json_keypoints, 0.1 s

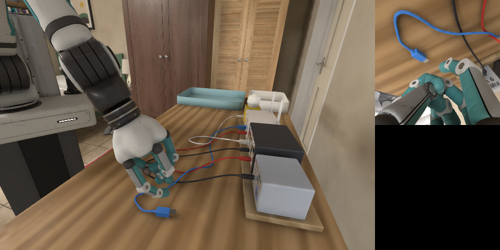R 571 275 907, 31 35 -88, 60 65 47, 24, tips 0 32 88, 17 -6 147, -3 -12 124, 9 -13 107, -18 -6 147. Base. Camera 833 140 1162, -75 52 -40, 57 82 1
{"arm": {"points": [534.1, 233.5, 1013.4, 558.1, 261.1, 897.0, 584.8, 289.8, 917.7], "thumb": [0.0, 32.2, 88.2], "index": [17.5, -5.9, 146.8], "middle": [-3.1, -11.8, 123.9], "ring": [8.8, -13.4, 106.6], "little": [-17.6, -5.7, 146.9]}, "base": [0.0, 0.0, 0.000]}

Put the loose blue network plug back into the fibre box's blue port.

{"arm": {"points": [536.1, 221.6, 1004.6, 557.7, 245.8, 886.2, 588.1, 279.8, 909.9], "thumb": [0.0, 28.1, 99.7], "index": [17.3, -5.9, 146.8], "middle": [-12.8, -17.8, 108.2], "ring": [12.6, -17.0, 92.8], "little": [-17.4, -5.8, 146.9]}}
